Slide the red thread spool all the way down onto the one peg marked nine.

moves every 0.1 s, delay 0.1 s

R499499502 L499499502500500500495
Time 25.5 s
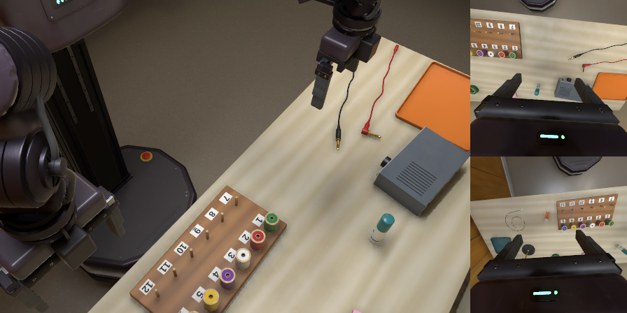C554 R455627300500600500562500579110e387541331 L548632386500600500562500578110e518556454

L496502497499504499500
L491507488497510499487e497499494
L483513478495516499500e493494490
L477519468494520498491e493498486
L472525462493523497500e496508481
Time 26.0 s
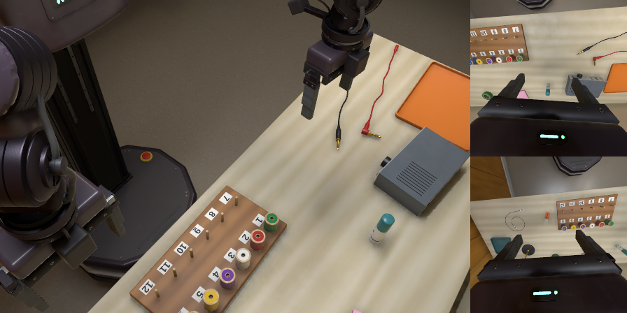C554 R455627300500600500562500579110e386542331 L542636378501600495575503566090e517554453

L470530459493525497491e497515478
L470533458492525497500e496519475
L471536459492525498492e495522474
L472540462492524498500e494525473
L474542465493522497494
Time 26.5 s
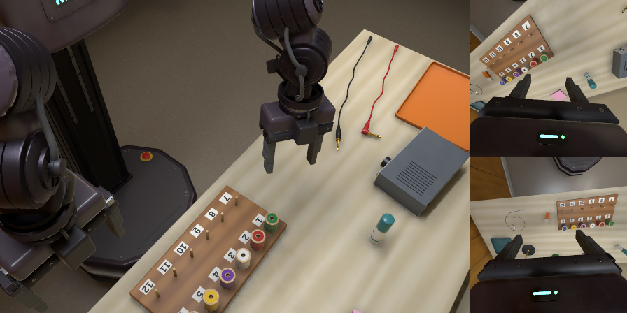C554 R455627300500600500562500579110e387542331 L526654355500598481597504523071e514561442

R500499502 L477543470493521497500
L482542475494519498496
L488538483495516499500
L492532490495513499500
L496525496496509499500e498524494
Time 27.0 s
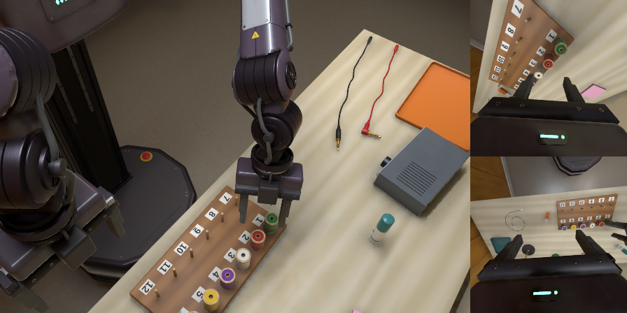C554 R455627300500600500562500579110e387542331 L516677340495596472599502487061e510576430

L498517499497506499500e498519496
L499510500
L500505502
L499503502
hold
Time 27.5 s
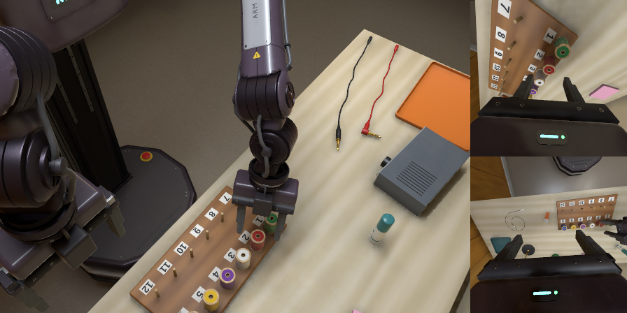C554 R455627300500600500562500579110e387541332 L515685339494595470598500480061e510583429

L500499502500501500500
hold
hold
L500504501
L499511502500500500487
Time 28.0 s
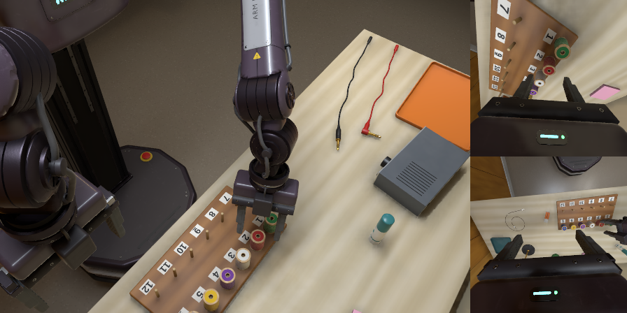C554 R455627300500600500562500579110e387541331 L515685339493595470598500479061e510584429

L499517502
L500521502e496523496
L500521502
L500517502
L500511502
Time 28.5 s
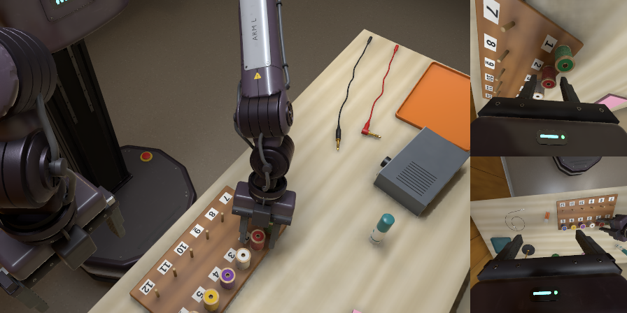C554 R455627300500600500562500579110e387541331 L515696339493595470598500479048e509592427

L499506502
L500502502
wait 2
L499499502500500500460
L499499502500500500460
L499499501500500500460
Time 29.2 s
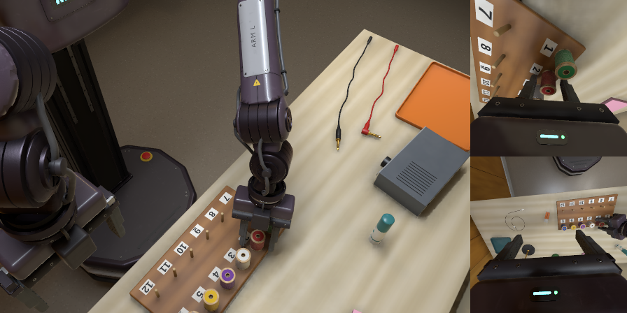C554 R455627300500600500562500579110e387541331 L515698339493595470598500479048e508594427

hold
hold
L500499502499500500462
hold
hold
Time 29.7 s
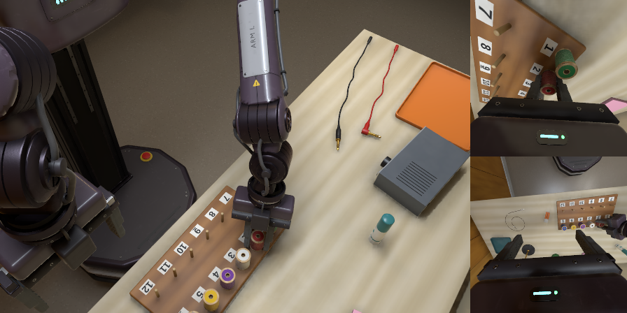C554 R455627300500600500562500579110e387541331 L515698339493595470598500479029e509595427

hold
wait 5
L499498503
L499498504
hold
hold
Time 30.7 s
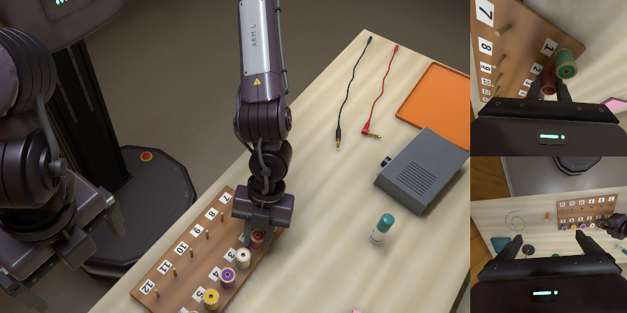C554 R455627300500600500562500579110e387541331 L515698340493595469598500479028e509594427

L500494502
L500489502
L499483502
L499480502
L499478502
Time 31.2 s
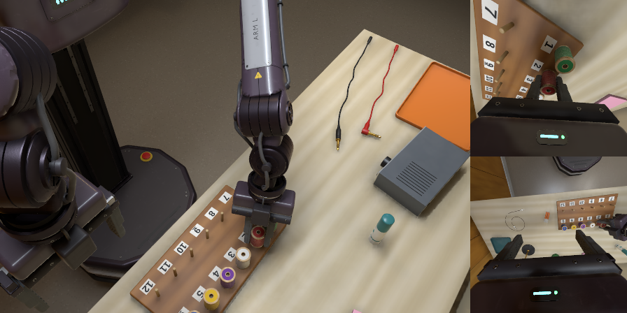C554 R455627300500600500562500579110e387541331 L515694340493595469598500479029e510591428

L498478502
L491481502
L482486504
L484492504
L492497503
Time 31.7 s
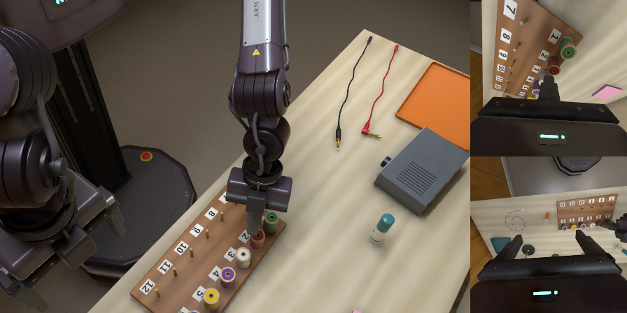C554 R455627300500600500562500579110e387541331 L511684340493595469598500479000e513585431

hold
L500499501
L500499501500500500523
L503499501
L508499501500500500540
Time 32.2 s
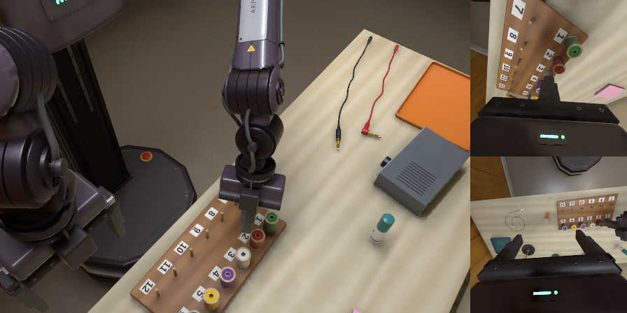C554 R455627300500600500562500579110e387541331 L509683341493595469598500479000e513584431

L511500500500500500540
L512501500500500500540
L509502500500500500540
L505502501500500500527
L501502501
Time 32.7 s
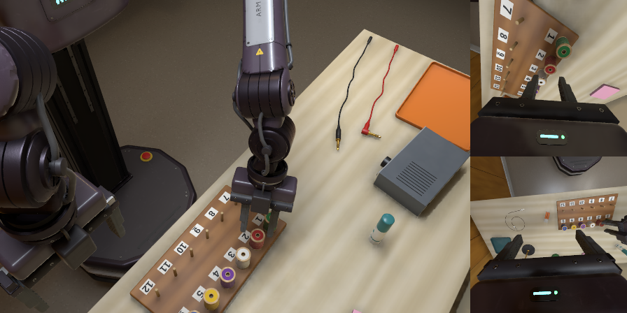C554 R455627300500600500562500579110e387541331 L515684340493595470598500479048e512586430

hold
hold
L500499502
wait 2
L500506502500499500500
L500514503500499500488
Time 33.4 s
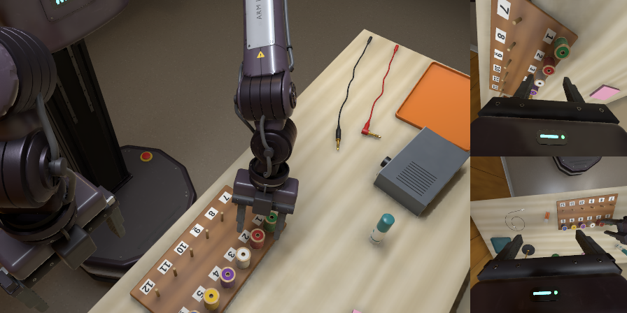C554 R455627300500600500562500579110e387541331 L515685340493595470598500479060e512586430

L499520503
L499522502
L499519501
L500514502
L500509502
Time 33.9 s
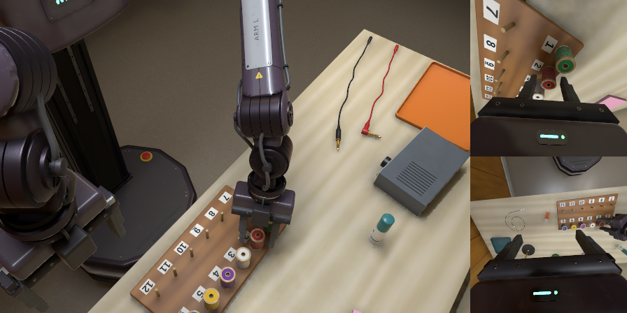C554 R455627300500600500562500579110e387541331 L515696340493595470598500480048e510593428

L499504502
L499501502
hold
L500499501500500500460
L499499501500500500460
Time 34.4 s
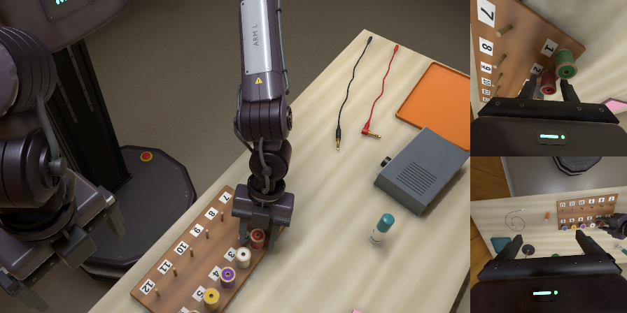C554 R455627300500600500562500579110e387541331 L515698340494595470598500480048e509595428

L499499502500500500460
hold
hold
L500499502499500500466
hold
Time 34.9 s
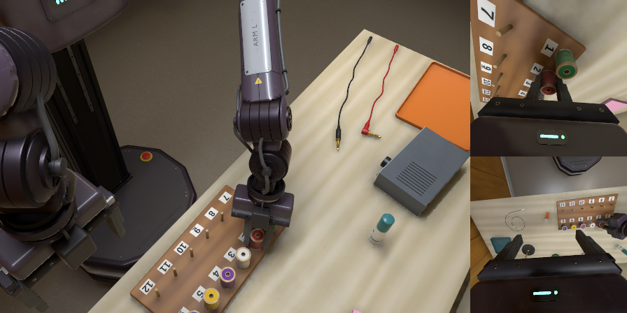C554 R455627300500600500562500579110e387541331 L515698340494595470598500480029e509595428

hold
hold
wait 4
L500494501
L500489501
L499484502
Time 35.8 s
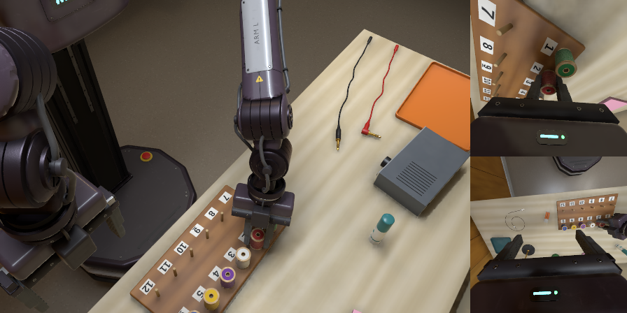C554 R455627300500600500562500579110e387541331 L515697340494595469598500480028e510595428

L499480502e500485500
L500478502e501485499
L498478502
L491481503
L483485504
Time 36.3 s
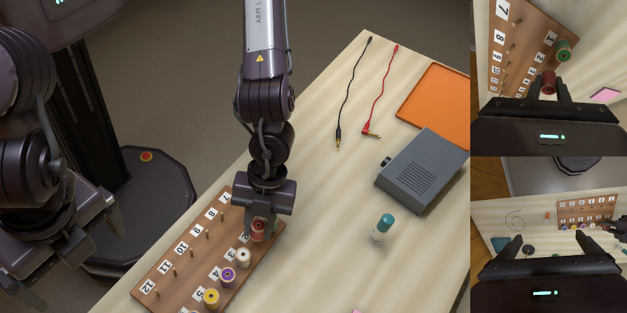C554 R455627300500600500562500579110e387541331 L514686340494595469598500480028e512587430

L472490505
L463496506
L461501507
L463504507e496501495
L471506505
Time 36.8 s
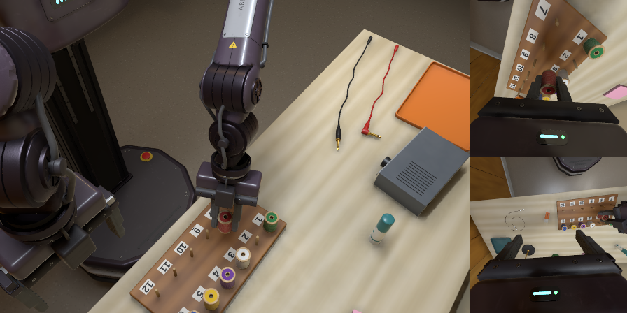C554 R455627300500600500562500579110e387541331 L497684343494595469598500480028e513584431

L481506503
L490505503
L497504502
L500503502
L500502501
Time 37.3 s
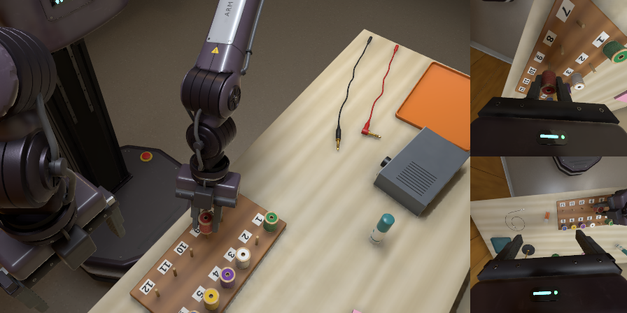C554 R455627300500600500562500579110e387541331 L490687343493595469598500480028e512586430

L500501501
hold
hold
hold
L500502502
L500504501
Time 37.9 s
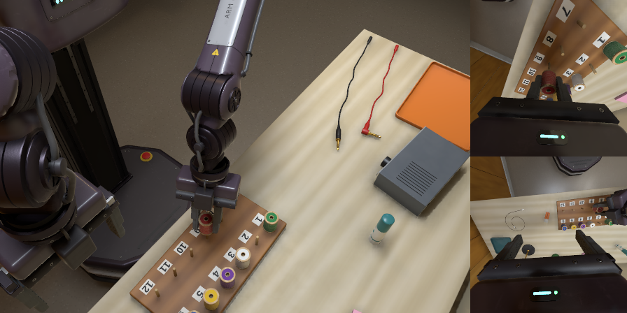C554 R455627300500600500562500579110e387541331 L490688343494595469598500480028e511586429

L500505501
L499504502
L499504502
L500504501
L500505501
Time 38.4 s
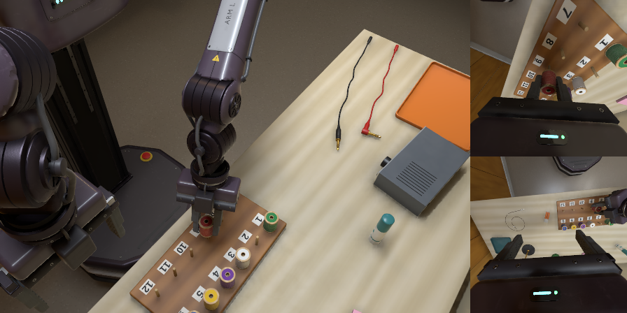C554 R455627300500600500562500579110e387541331 L490691343494595470598500480028e511588429

L500505501
L500505502
L500504502
L500504502
L500505501
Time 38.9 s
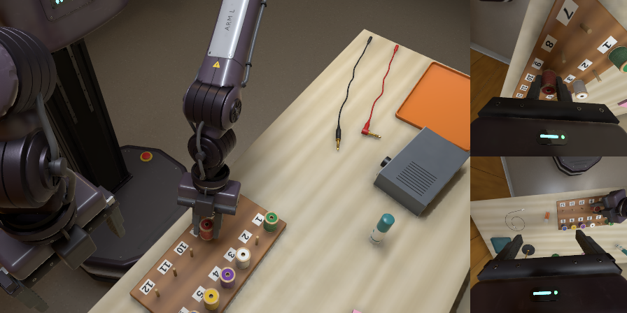C554 R455627300500600500562500579110e387541331 L490694343493595469598500480028e511590429

L500505501
L500504502
L500504502
L500504501
L499505501
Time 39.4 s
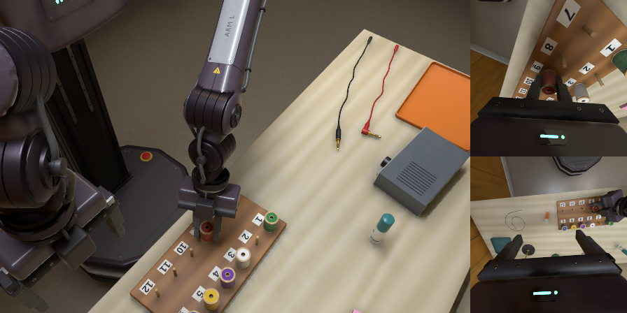C554 R455627300500600500562500579110e387541331 L490697343494595470598500480028e510592428

L499504501
L500502501
hold
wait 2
L500499501
hold
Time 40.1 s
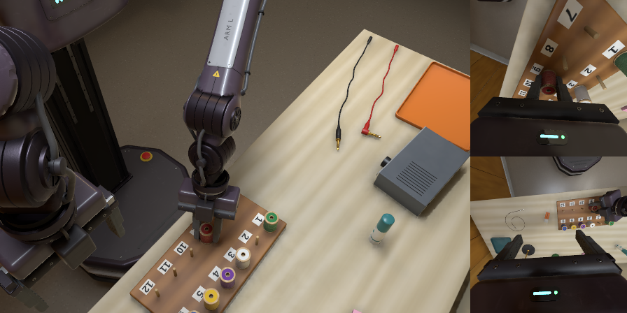C554 R455627300500600500562500579110e387541331 L490698343493595470598500480028e510594428

hold
hold
L500499501500500500524
hold
hold
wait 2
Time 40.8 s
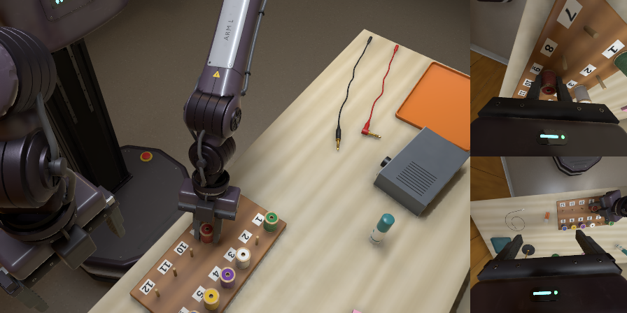C554 R455627300500600500562500579110e387541331 L490698343493595470598500480028e510594428

hold
hold
hold
L499497502
L500490502
L500480502
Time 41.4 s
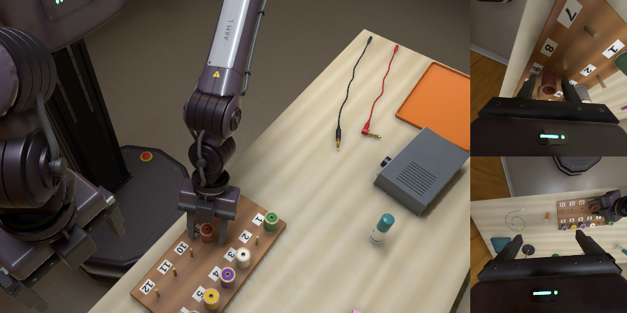C554 R455627300500600500562500579110e387541331 L490698343493595470598500480052e510593428

L500469502
L500463502
L500462502e502477503
L500467502
L499476501
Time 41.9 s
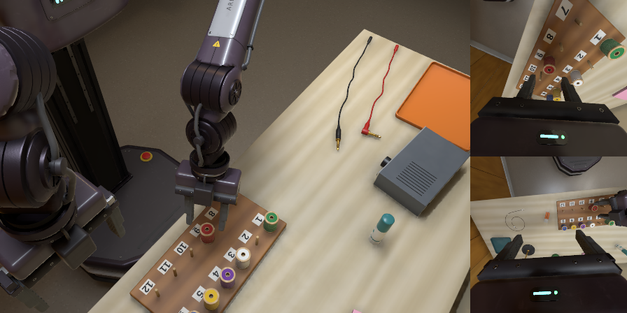C554 R455627300500600500562500579110e387541331 L490681344494595470598500480052e512584431

L499486501
hold
hold
hold
L500499502
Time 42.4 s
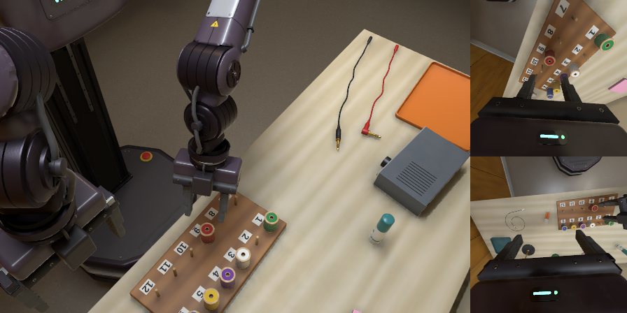C554 R455627300500600500562500579110e387541331 L490675343493595470598500480052e513580432

hold
hold
hold
hold
hold
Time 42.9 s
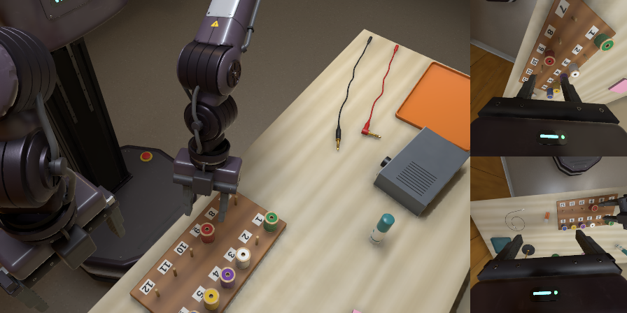C554 R455627300500600500562500579110e387541331 L490674343493595470598500480052e513580432

hold
hold
hold
hold
hold
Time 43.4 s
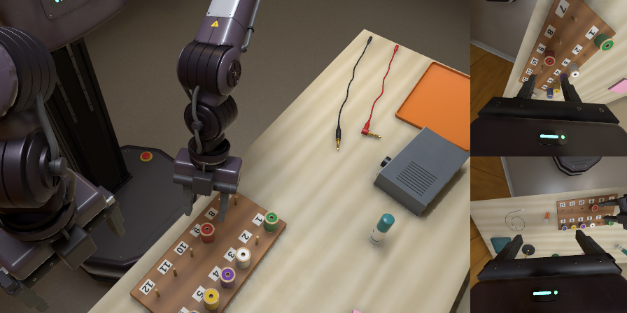C554 R455627300500600500562500579110e387541331 L490674343493595470598500480052e513580432

done
